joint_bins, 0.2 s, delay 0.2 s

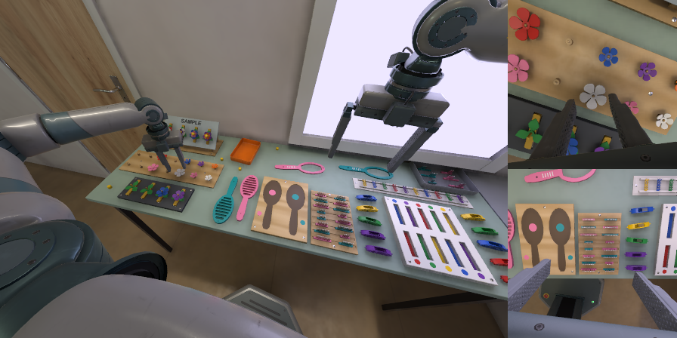R joints 116 31 -96 112 -66 89 -101, 511 -108 296, 0 0 -100, 0 -100 0, 128. L joints 75 81 -83 110 85 -83 65, 474 526 57, -1 -1 -100, 60 -80 0, 51. Torso joints 676. Base. Camera 129 31 592, 63 25 -74, 36 -93 0

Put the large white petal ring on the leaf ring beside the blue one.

128 128 128 128 128 128 128 255 128 128 128 128 128 128 128 102 128 128 128 128
